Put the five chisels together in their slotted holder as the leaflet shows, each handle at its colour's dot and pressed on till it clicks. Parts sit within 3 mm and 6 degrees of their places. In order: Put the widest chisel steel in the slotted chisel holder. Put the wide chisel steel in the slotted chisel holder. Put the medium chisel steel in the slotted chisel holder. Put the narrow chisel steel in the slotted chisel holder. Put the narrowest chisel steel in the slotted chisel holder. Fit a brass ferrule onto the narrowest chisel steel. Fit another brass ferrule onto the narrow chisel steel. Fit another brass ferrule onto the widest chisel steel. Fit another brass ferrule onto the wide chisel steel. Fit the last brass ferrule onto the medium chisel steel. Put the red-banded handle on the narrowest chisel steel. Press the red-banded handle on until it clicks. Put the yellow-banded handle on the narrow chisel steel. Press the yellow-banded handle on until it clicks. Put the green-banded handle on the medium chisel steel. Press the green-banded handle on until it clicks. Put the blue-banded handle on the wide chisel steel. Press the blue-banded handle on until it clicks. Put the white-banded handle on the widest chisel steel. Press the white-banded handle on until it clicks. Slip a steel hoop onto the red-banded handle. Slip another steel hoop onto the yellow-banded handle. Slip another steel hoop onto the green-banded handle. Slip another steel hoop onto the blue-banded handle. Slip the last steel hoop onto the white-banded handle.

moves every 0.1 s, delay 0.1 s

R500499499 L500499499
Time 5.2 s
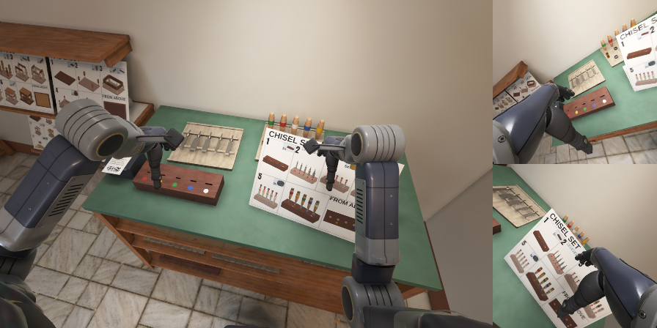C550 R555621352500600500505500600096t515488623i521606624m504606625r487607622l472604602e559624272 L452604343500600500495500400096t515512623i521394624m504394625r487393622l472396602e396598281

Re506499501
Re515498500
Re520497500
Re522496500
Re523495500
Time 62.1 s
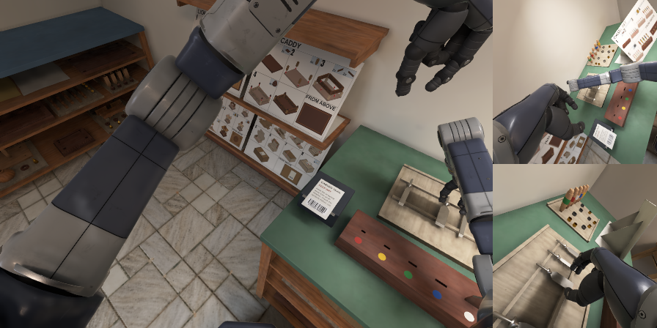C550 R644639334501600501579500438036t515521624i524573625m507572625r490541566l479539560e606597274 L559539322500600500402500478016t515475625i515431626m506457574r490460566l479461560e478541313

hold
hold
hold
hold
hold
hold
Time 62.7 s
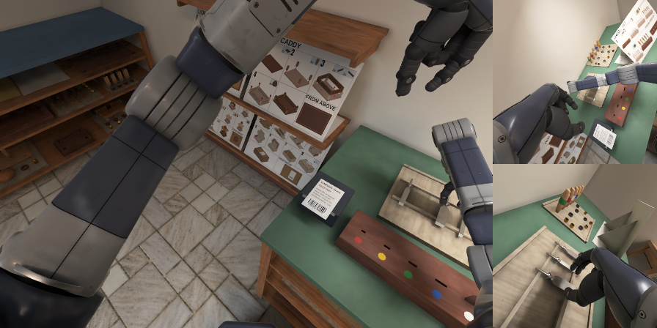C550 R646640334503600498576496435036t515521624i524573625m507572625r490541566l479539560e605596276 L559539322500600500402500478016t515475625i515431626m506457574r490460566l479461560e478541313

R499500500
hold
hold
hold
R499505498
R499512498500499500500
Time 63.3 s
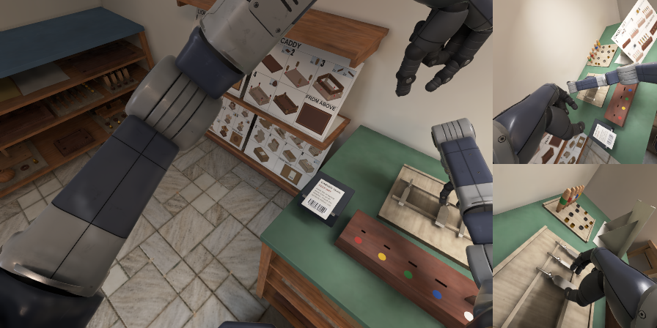C550 R646641334503600498576496435036t515521624i524573625m507572625r490541566l479539560e605596277 L559539322500600500402500478016t515475625i515431626m506457574r490460566l479461560e478541313

R499518498
R499520498500499500500
R499517499
R499512499
R498506499
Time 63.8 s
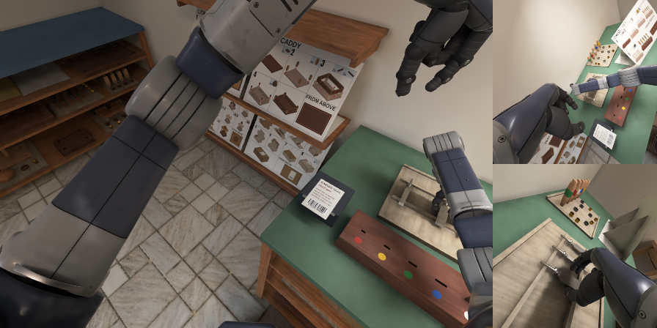C550 R646650334503600498577496437036t515521624i524573625m507572625r490541566l479539560e603599276 L559539322500600500402500478016t515475625i515431626m506457574r490460566l479461560e478541313

hold
hold
Rt500504500i500496500m500495500
Rt500505500
Ri500495500m500495500
Rt500504500i500496500m500495500
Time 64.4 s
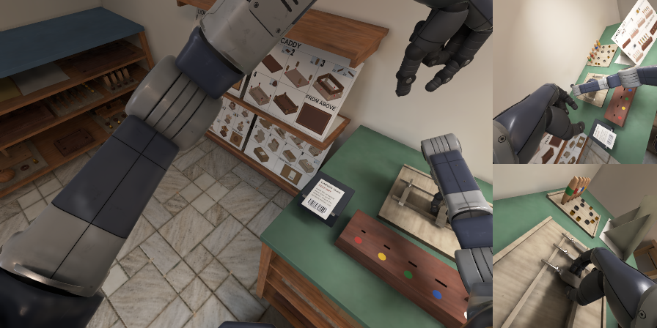C550 R646652334503600498577496436030t515524624i524570625m507568626r490541566l479539560e602599276 L559539322500600500402500479016t515475625i515431626m506457574r490460566l479461560e478541313

Rt500504500i500496500
Rt500504500i500496500
Rt500504499i500498500m500497499r500500499l500500499
Rt501511497i499496499m499494498r500500497l500500497
Rt501516495i499493498m499492496
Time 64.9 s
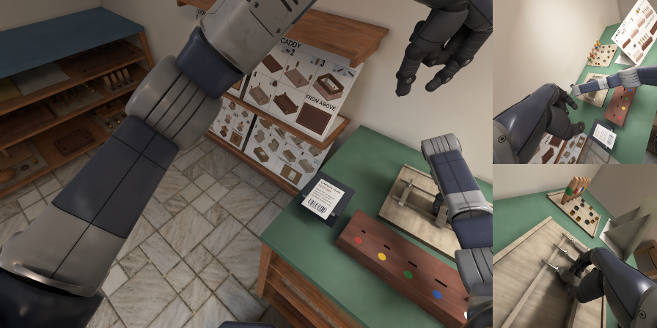C550 R646652334503600498577496436021t515529624i524565625m507564626r490541566l479540560e602599276 L559539322500600500402500478016t515475625i515431626m506457574r490460566l479461560e478541313

Rt501513496i499494498m500493497r500500497l500500497
Ri499493498m500492497r500500497
Rt500511497l501500498
Ri500494498m499493498r500500497l501501498
Rl500501498
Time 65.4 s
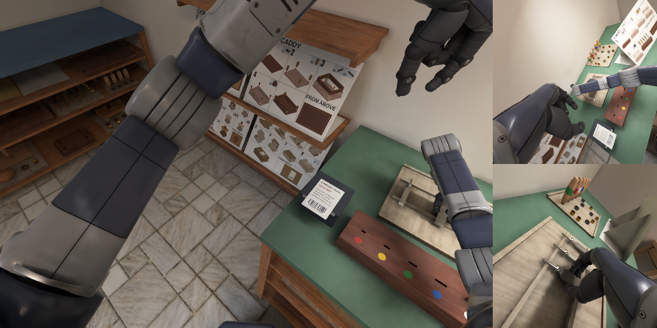C550 R646652334503600498577496436018t515530624i523564625m506563625r491541561l479540555e602599276 L559539322500600500402500478016t515475625i515431626m506457574r490460566l479461560e478541313

Rt500511497i500495499m500494498r499500497l500500498
Rt500510498i499496499l500500498
R500498498t500509498m500495498r500501498
Rt500508498r500501498l500501498
R499498499t500507498i500497499m500496498
Rr500501499
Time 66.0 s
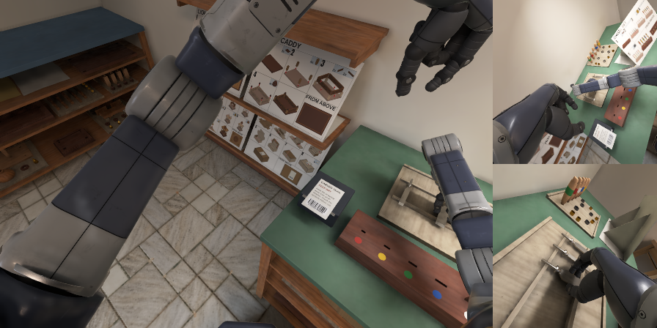C550 R646652334503600498577496436019t515529624i523564625m506563625r490541557l479541552e602599276 L559539322500600500402500478016t515475625i515431626m506457574r490460566l479461560e478541313

Rt500507499i500498500m500497499r500502500
R499493499t501512497i499496499m499494498r500501501l500500501e504495500
R499484499t501518495i499492498m499491497
R497478498503498502500t501519494i499491497m499490496r499500500
R493477497507493504500t501520493i499490497m500489496
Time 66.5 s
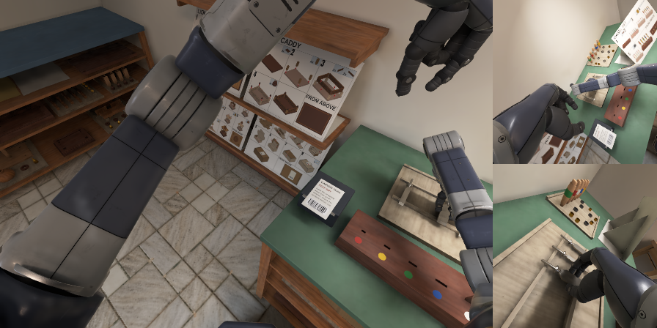C550 R646648334503600498577496437018t515530624i523564625m506563625r490542557l478541552e604598276 L559539322500600500402500478016t515475625i515431626m506457574r490460566l479461560e478541313

R488475495510488506500r500501499l500501499
R482472493513485509500
R477470493514484510500
R475470493515483510500
R475471494516483510500e500510474
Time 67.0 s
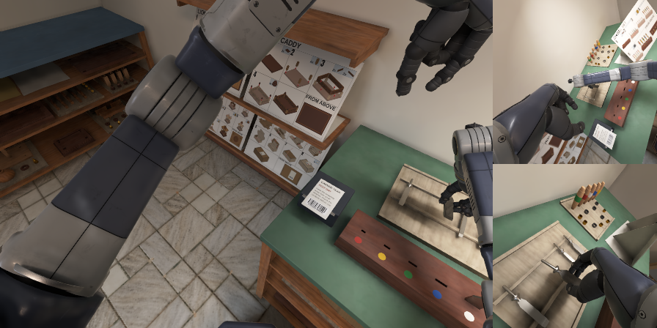C549 R638634333488598517588518457018t515530624i524563625m507563626r490543556l478542551e606603262 L559539322500600500402500479016t515475625i515431626m506457574r490460566l479461560e478541313

R475472494516483509500
R475472494515483509500
R474472494515482510500
R474473494515482510500
R474474494515483510500
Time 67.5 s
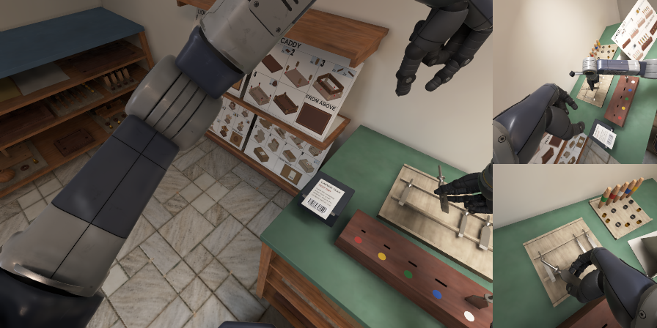C549 R623619331463585537591541496018t515530624i524563625m507563626r490543556l478542551e604609250 L559539322500600500402500479016t515475625i515431626m506457574r490460566l479461560e478541313

R474474495516483511500
R474474495516483510500e494506491
R474474495515483510500
R473474495515482510500
R473475496516482510500
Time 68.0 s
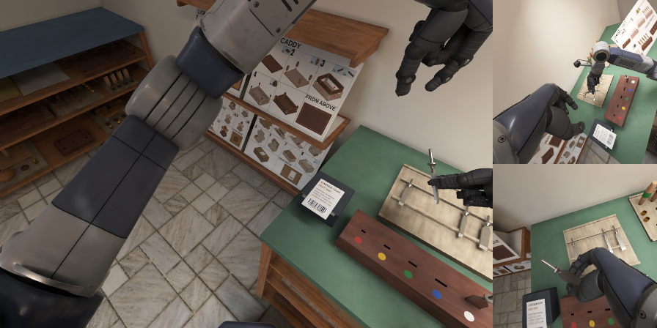C549 R608604328436564542577552538018t515530624i524563625m507563626r490543556l478542551e600613245 L559539322500600500402500479016t515475625i515431626m506457574r490460566l479461560e478541313

R473475496516483510500t502519494
R472475496515483510500
R472475496515483510500
R472475496516483510500
R472476496516483510500
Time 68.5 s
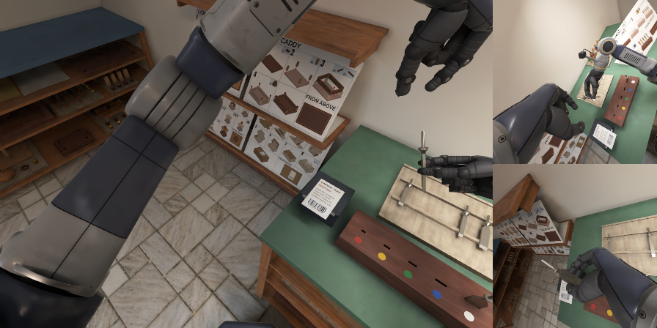C549 R592589326414539532549547574018t515530624i524563625m507563626r490543556l478542551e596617246 L559539322500600500402500478016t515475625i515431626m506457574r490460566l479461560e478541313

R471476497515482510500
R471476497515482510500e496502507
R470476497515483510500e495502507
R469477497515483510500
R469478497516483510500
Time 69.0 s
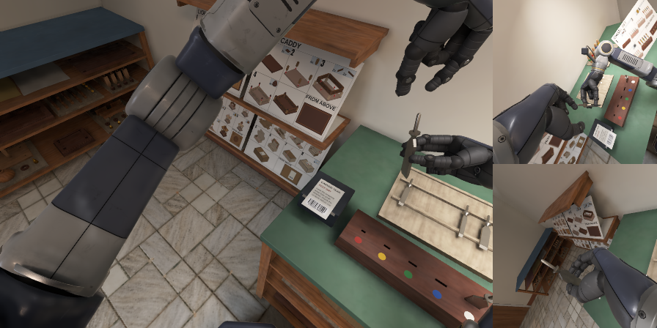C549 R576575324402515509513527595018t515530624i524563625m507563626r490543556l478542551e593618250 L559539322500600500402500478016t515475625i515431626m506457574r490460566l479461560e478541313

R469479497515484510500
R473483498512486508500
R480489498509490506500
R488494498505495504500
R494498498502498501500t503519494
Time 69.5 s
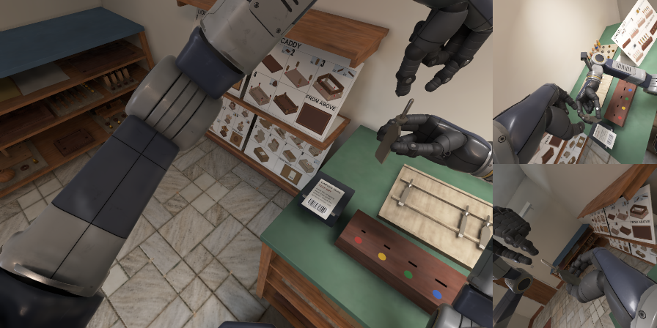C550 R562565323401501483483502599018t515530624i524563625m507563626r490543556l478542551e589620256 L559539322500600500402500478016t515475625i515431626m506457574r490460566l479461560e478541313

hold
R499499499500500500500
hold
B499497496
B495487485
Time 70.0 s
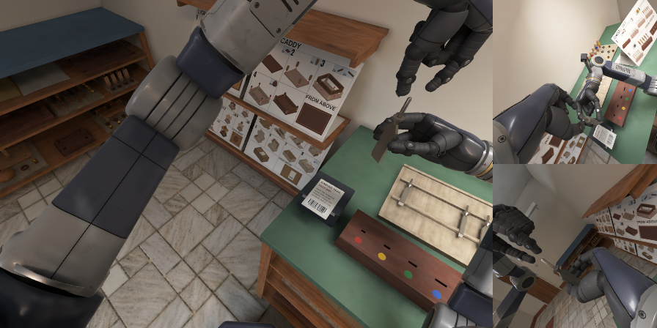C549 R561565322402500482482500598018t516530624i524563625m507563626r490543556l478542551e588620257 L559539322500600500402500478016t515475625i515431626m506457574r490460566l479461560e478541313

B489473471
R505500496 B484461458
B481454449
B480453446
B481456450
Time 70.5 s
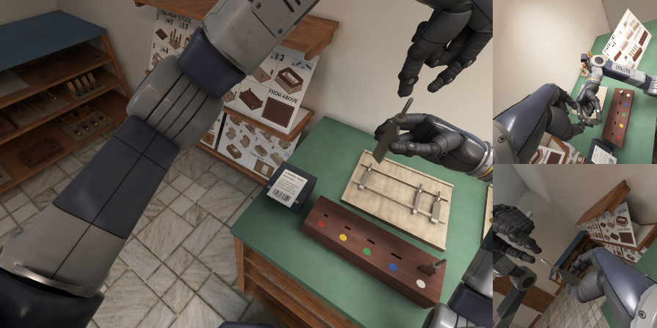C550 R561565322402500482482500598018t516530624i524563625m507563626r490543556l478542551e589620256 L560539322500600500402500479016t515475625i515431626m506457574r490460566l479461560e479541312

B484463458
B490474471
B495488486
hold
hold
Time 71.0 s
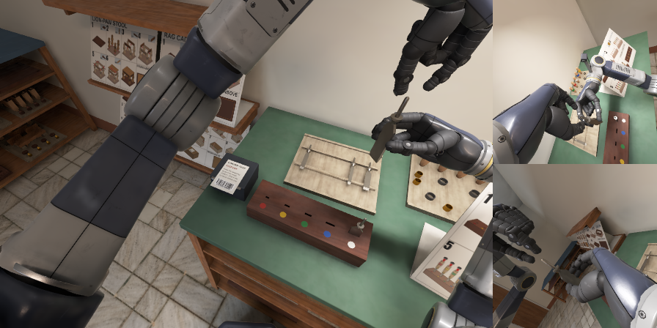C549 R559565323402499482482500598018t516530624i524563625m507563626r490543556l478542551e586620258 L558539323500600500402500478016t515475625i515431626m506457574r490460566l479461560e475542315

hold
hold
hold
hold
hold
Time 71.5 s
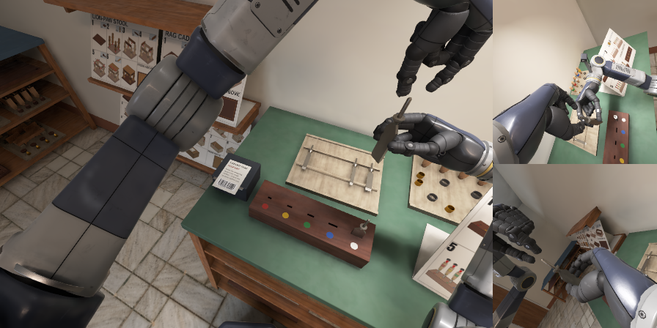C549 R561565322402500482482500598018t516530624i524563625m507563626r490543556l478542551e588620256 L559539322500600500402500479016t515475625i515431626m506457574r490460566l479461560e478541313

hold
hold
L499506499
L500514499499501500500
L500522499498501499500
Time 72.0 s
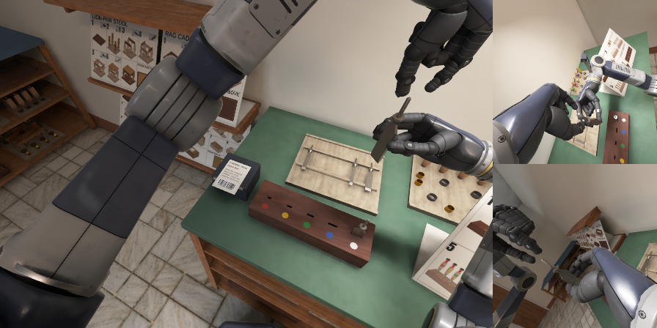C550 R560565322402500482482500598018t516530624i524563625m507563626r490543556l478542551e588620256 L559540322500600500402500479016t515475625i515431626m506457574r490460566l479461560e478542313

L499527499498501499500t500495500i500505500
L498528500499501499500t500494500
L498526499t500494500i500506500
L499521498t500495500i500506500
L499514498t499495500i500506500
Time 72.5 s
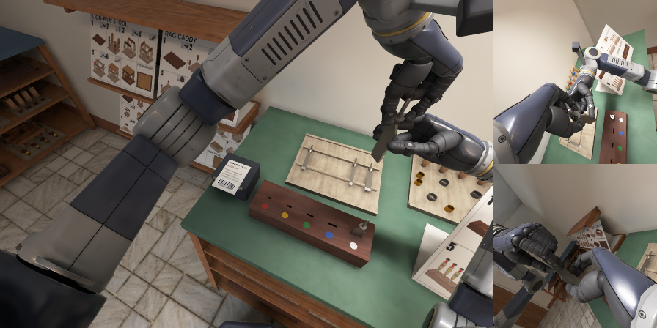C550 R560565322402500482482500598018t516530624i524563625m507563626r490543556l478542551e588620256 L559554322501600498402501480008t515470625i516436626m506457574r490460566l479461560e475554316

L499507499t500495500i501506500
Lt500494500i501506500
Lt500494500i501506500
Lt500494499i501506499
Lt500496498i500504498
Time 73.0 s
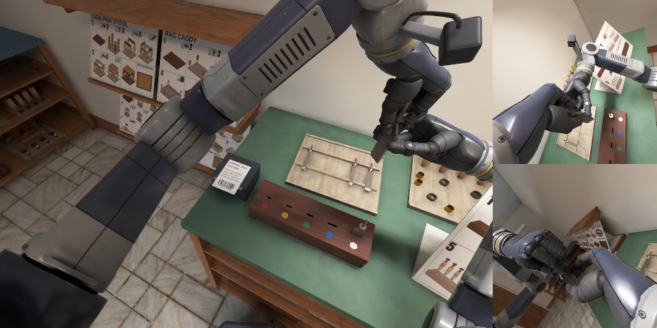C550 R561565322402500482482500598018t516530624i524563625m507563626r490543556l478542551e588620256 L559559322501600498402501480000t515463625i516445626m506457574r490460566l479461560e474557316

Lt501492497i501508497m500500497r500500498l500500498
Lt501490496i502510496r500500497l501500497
Lm500500497r500500497
Lt501489496i502510496m500500497r500500497l501499497
Li501510496m500500497r500500497
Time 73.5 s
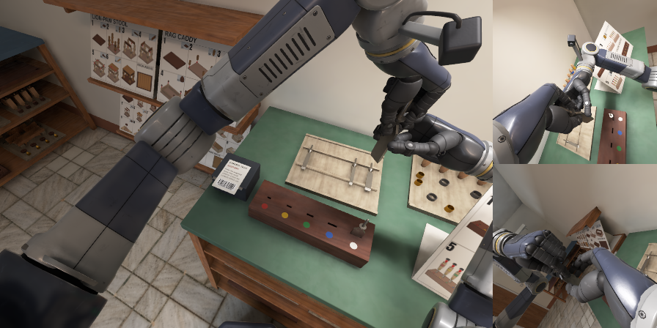C550 R561565322402500482482500598018t516530624i524563625m507563626r490543556l478542551e588620256 L559559322501600498402501480000t515461624i517447625m506457571r490460563l479461557e474557316

Rt501515496i499493498m499492497 Lm500500497r500500497l500500498
Rt500505499i500498500m500497499 Lm500500497r500500497l500500498
R499500499500499500500t500499500i500501500m500501500
Rt500498500i500502500m500502500 Lm500500497r500499497l500499498
R501499499t500497500i500503500m500503500 Lm500500497l500499498
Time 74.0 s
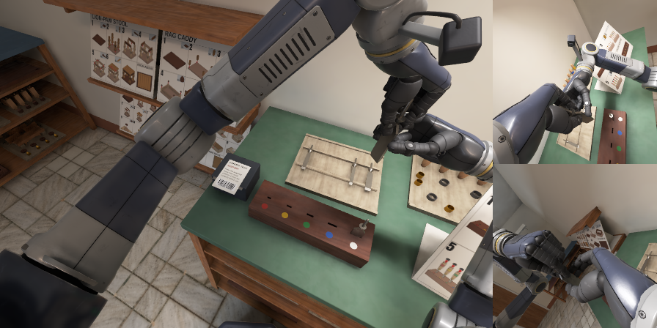C550 R561565322402500481481500598020t516529625i524564625m507563626r490543556l478542551e588620257 L559559322501600498402501480000t515461624i517447625m506456567r490460559l479460554e474558316

R509499501t500496500i500504500m500504500
R518500503500501499500t500497500m500505500r500499502l500499501 L498498498m500499498r500499499l500499499
R520504504498504497500i500503500r500497504l501498504 L493495498500499500500
R517509506497508494500r500499503l500499503 L489495499500496500500
R517517509494512491500r500497504l501498505 L492512502500491500500r499498499e491507503
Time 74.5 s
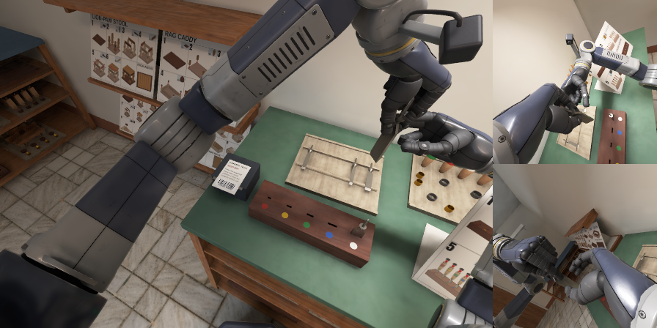C550 R567566324401501483483502599030t516524625i524569625m507569626r490542558l478541552e591618257 L558558322501600498402501480000t515461624i517447625m507455563r490459557l478459551e473557316

R518523511492516488500t499499500m500500499r500498504l500500503 L498533505500487500500e491520502
R520527512491518487500l500500503 L503547509500483501500e491528500
R520528512491518488500r500500502l500500502 L506554510500480501500e494529498
R520528512490519488500r500500502 L507557509501479501500e496529496
R519527512490519488500 L507557509501479500500e499528494
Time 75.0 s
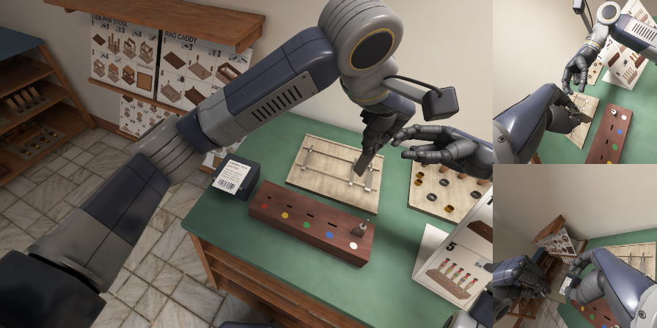C550 R578580332403521511514517598031t515524624i524570625m507570625r490539564l478540558e592619253 L558577326501600498411500454000t515461624i517447625m507455563r490457556l478458551e469568317

R519526512490519489500r500501501l501500501 L507556509501479500500e503527492
R518527511489519490500r500501501 L507556509501479501500e506524491
R518527511488519490500 L508555508501480501500e509523489
R519526511488519490500l500499501 L507551507501481500500e510519489
R519526511488519490500 L504539505501485500500
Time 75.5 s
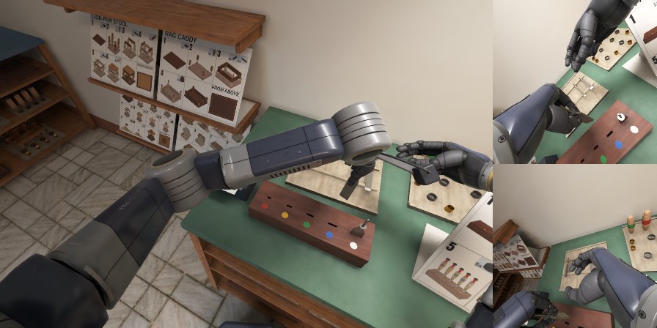C549 R590596340418544536552530580031t515524624i524570625m507570625r490540566l479540559e591620249 L563608332500600499436499423000t515461624i517447625m507455563r490457556l478458551e471582313

R518526511488518491500 L502524503501490500500
R518525511487518491500 L500511501
R519525511486519491500
R520525510486519491500
R520524510486518491500 L499499499
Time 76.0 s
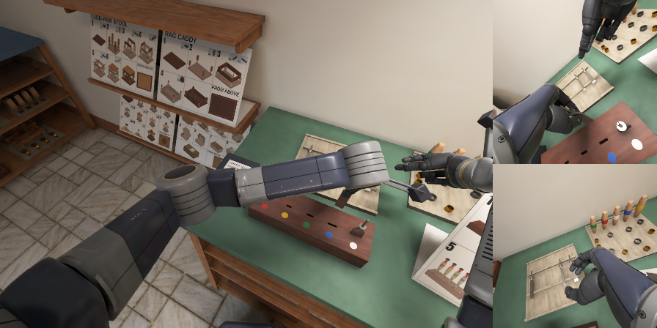C549 R602612347442567547580535549031t515523624i524570625m507570625r490540566l479539560e591619252 L565621334500600500449500414000t515461624i517447625m507455563r490457556l478458551e473587310

R520524509486517492500e511490515
R521523509485517492500e512487518
R522522508485517491500e510486522
R522521508485517491500e509484525
R523521507484517492500
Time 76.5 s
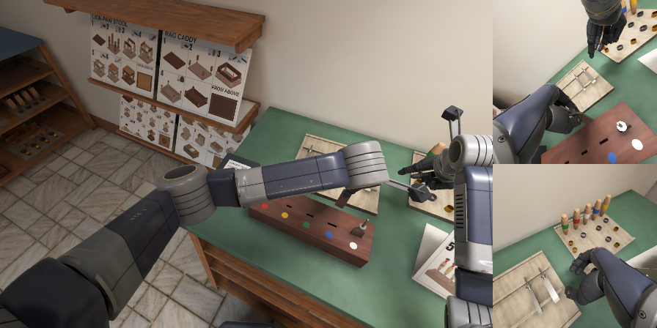C549 R616626352469586540595529510031t515523624i524570625m507570625r490540566l479539560e596614260 L565621334500600500449500414000t515461624i517447625m507455563r490457556l478458551e473587310

R525519506484516492500
R526517504484516491500
R526515501484515491500
R526512499484514492500
R525508497485513492500
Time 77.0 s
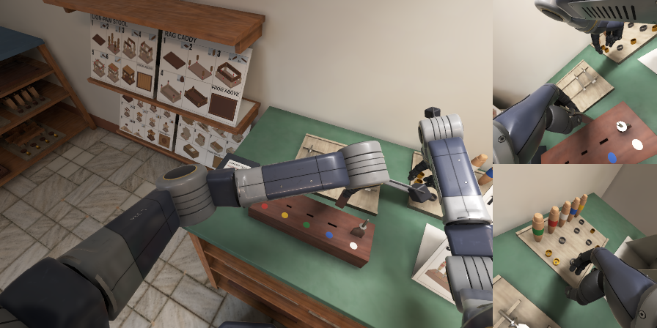C550 R631638354493598517596512474031t515523624i524570625m507570625r490540566l479539560e599603276 L565621334500600500449500414000t515461624i517447625m507455563r490457556l478458551e473587309

R520504496488510494500
R513501495492507496500
hold
R500499498499501499500
hold
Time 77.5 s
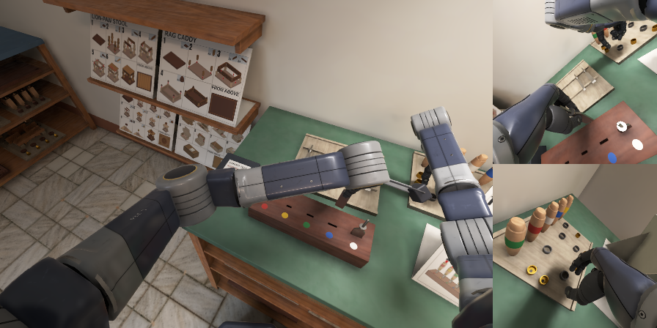C550 R641641352503600498590497457031t515523624i524570625m507570625r490540566l479539560e597594287 L565621333500600500449500414000t515461624i517447625m507455563r490457556l478458551e473587309

hold
L495499492501498499500
L490499484501496498500
R499498498 L487501479500495498500
L487502479500494498500
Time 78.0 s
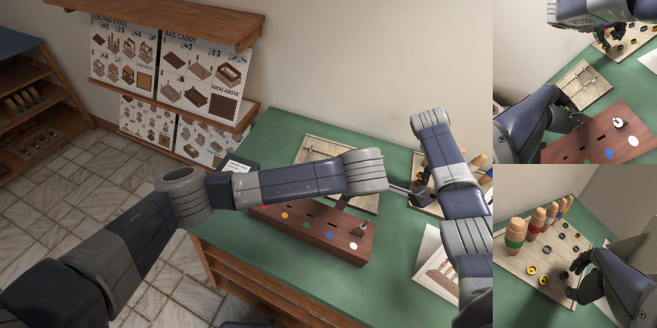C550 R641641352503600498590496457031t515523624i524570625m507570625r490540566l479539560e597594287 L563621330502600501451501413000t515461624i517447625m507455563r490457556l478458551e472588309

L489504481501495498500
L492505485501496498500t503489496i502511496
L495504492e497502500
hold
L499499499
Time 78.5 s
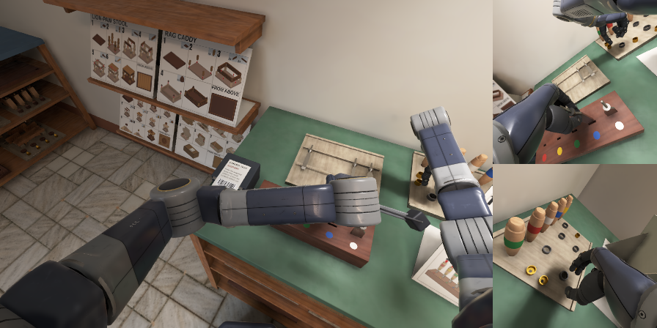C550 R641640352503600498590496457031t515523624i524570625m507570625r490540566l479539560e597594287 L558623322505600502459504409000t516461624i517447625m507455563r490457556l478458551e469593308

hold
L499499499
L499501499
L499504499
L499505499
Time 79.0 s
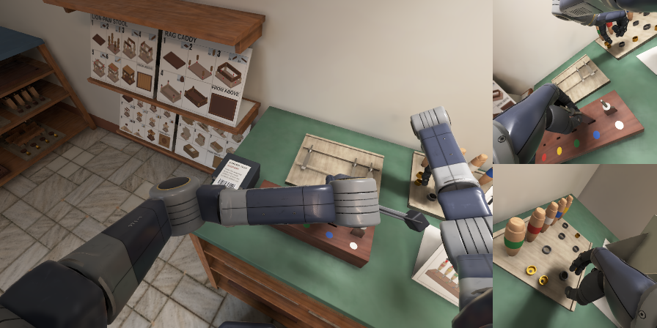C550 R641640352503600498590496457031t515523624i524570625m507570625r490540566l479539560e597594287 L558624322505600502458504409000t516461624i517447625m507455563r490457556l478458551e469593308

L499505499
L499505499
L499505499
L499505499
L499506499
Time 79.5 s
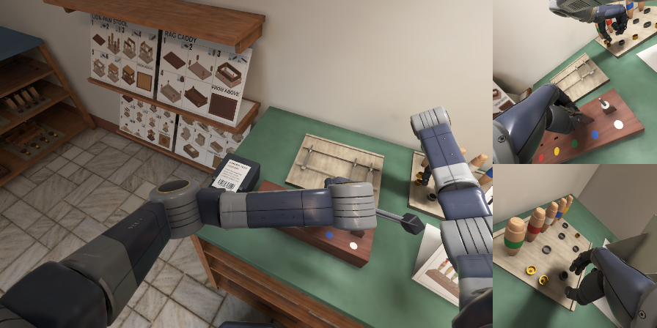C550 R641640352503600498590496457031t515523624i524570625m507570625r490540566l479539560e597594287 L558626322505600502459504409000t516461624i517447625m507455563r490457556l478458551e468594307

L499499499
hold
hold
hold
hold
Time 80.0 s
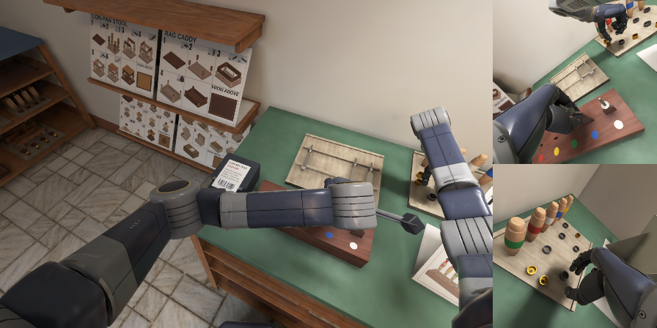C550 R641641352503600498590496457031t515523624i524570625m507570625r490540566l479539560e597594287 L558626322505600502458503409000t516461624i517446625m507455563r490457556l478458551e468594307

hold
L498490497
L496483493
L490484480
L483489469
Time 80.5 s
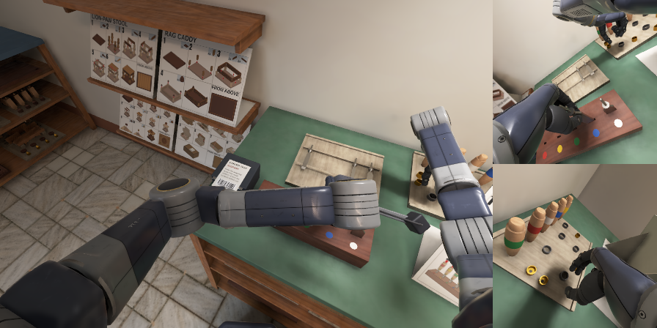C550 R641641352503600498590496457031t515523624i524570625m507570625r490540566l479539560e597594287 L557622320505600502458504409000t516461624i517446625m507455563r490457556l478458551e468594307

L483494470
L488498478e497503499
L493500487
hold
hold
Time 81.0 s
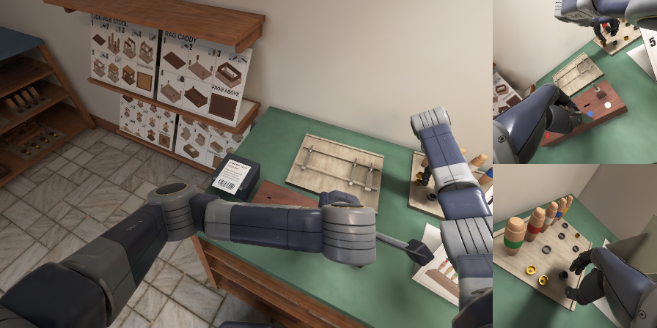C550 R641640352503600498590496457031t515523624i524570625m507570625r490540566l479539560e597594287 L551620309505600502458504409000t516461624i517446625m507455563r490457556l478458551e467596307

hold
L504500508
L508501517501499500500
L510503522502499500500
L511504522503499500500t501490497
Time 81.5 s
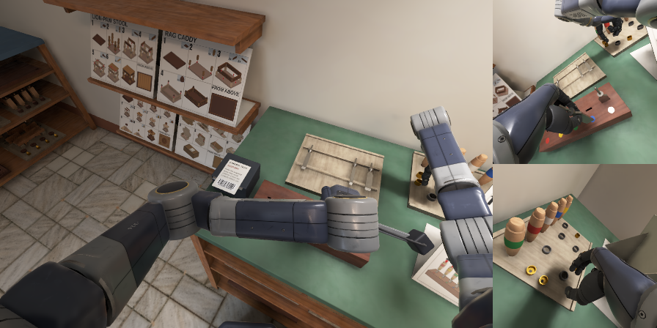C550 R641640352503600498590496457031t515523624i524570625m507570625r490540566l479539560e597594287 L554621314505600503459504409000t516461624i517446625m507455563r490457556l478458551e467595307

L510506519
L507507515502499500500
L503504508
hold
L499499499
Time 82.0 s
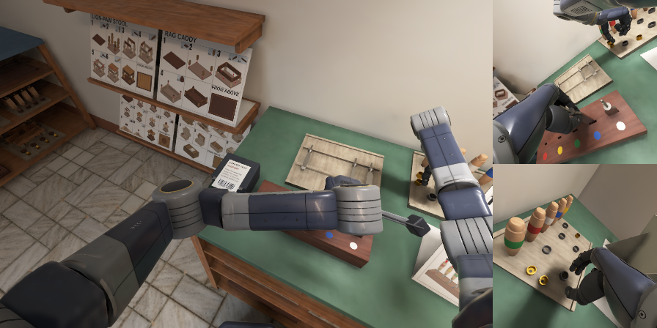C550 R641640352503600498590496457031t515523624i524570625m507570625r490540566l479539560e597594287 L558624322504600506460507408000t515461624i517447625m507455563r490457556l478458551e469594307

hold
Le499497502
L499502499
L499504499
L499505499
L499504499
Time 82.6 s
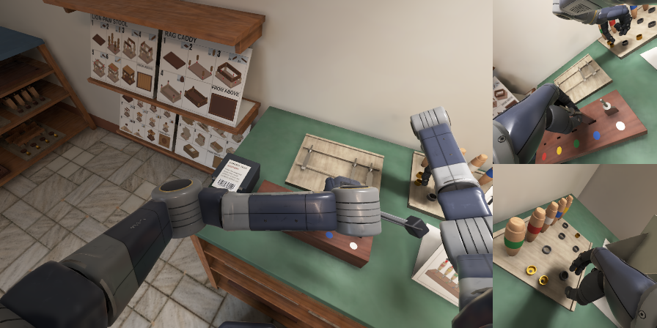C550 R641641352503600498590496457031t515523624i524570625m507570625r490540566l479539560e597594287 L558625322504600506460507408000t515461624i517447625m507455563r490457556l478458551e469594307

L498504499
L498505499
L499505499
L499505499
L499505499
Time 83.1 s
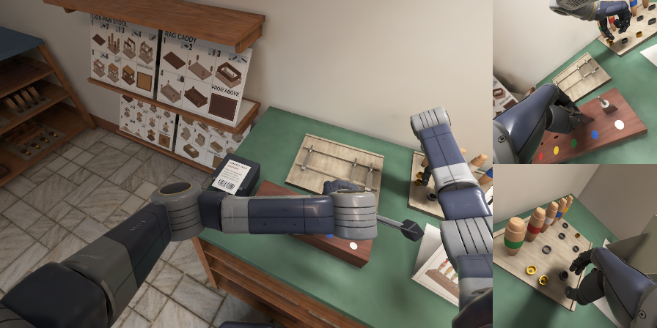C550 R641641352503600498590496457031t515523624i524570625m507570625r490540566l479539560e597594287 L558628322504600506461507408000t515461624i517447625m507455563r490457556l478458551e468595306

L499505499
L499504500
L499504500
L499505499
L499505499
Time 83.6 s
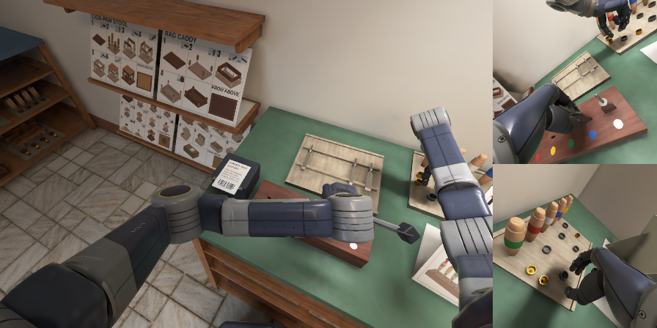C550 R641641352503600498590496457031t515523624i524570625m507570625r490540566l479539560e597594287 L558631322504600506460507408000t515461624i517447625m507455563r490457556l478458551e468597306

L499504499
hold
hold
L499500499
L499505499
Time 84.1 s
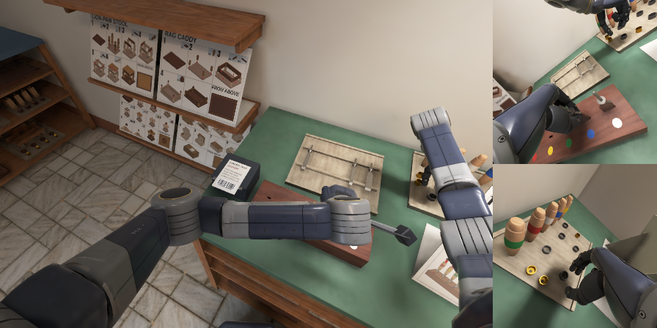C550 R641641352503600498590496457031t515523624i524570625m507570625r490540566l479539560e597594287 L558633322504600506460507408000t515461624i517447625m507455563r490457556l478458551e468598305

L499510499t502492498i501509497
L498510499t500497499i500503499
L499509499t500501500i500499500
L499506499t500502500i500498500
Lt500503500i500497500e499498502
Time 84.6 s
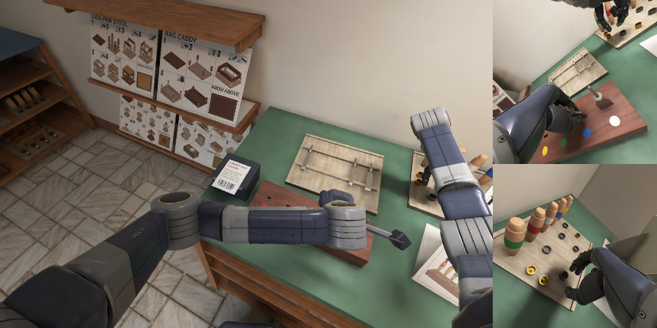C550 R641641352503600498590496457031t515523624i524570625m507570625r490540566l479539560e597594287 L558638322504600506461507408000t515463624i517446626m507455563r490457556l478458551e467600304

Lt500504500i500496500
Lt500512500i499487500m500499503r500502504l500501502
L499499499t500510500m500501504r500501503l501502505
L499497499m500501508r500502507l500501504
L499488499i499497500m500500505r500500504
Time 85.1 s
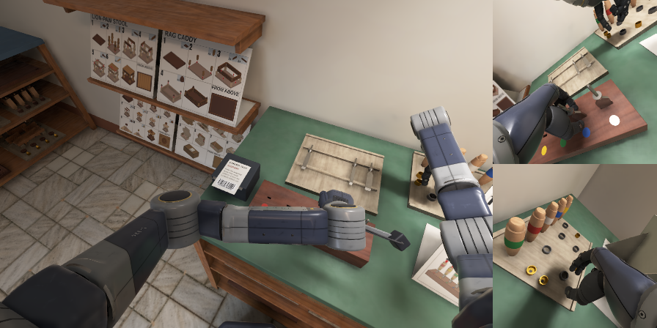C550 R641640352503600498590496457031t515523624i524570625m507570625r490540566l479539560e597594287 L558638322504600506461507408015t515474624i516433626m507456566r490458559l478460555e467599304

R498498499 L499478499m500499504r500500504l500500502
R492492501 L499467499m500500502r500500502
R484486504 L499459500500501500500m500500502r500500502l501500502
R470486509 L497454503500506500500r500500502e501478513
R456490514 L495453507500511501500m500500502l501500501e495476515
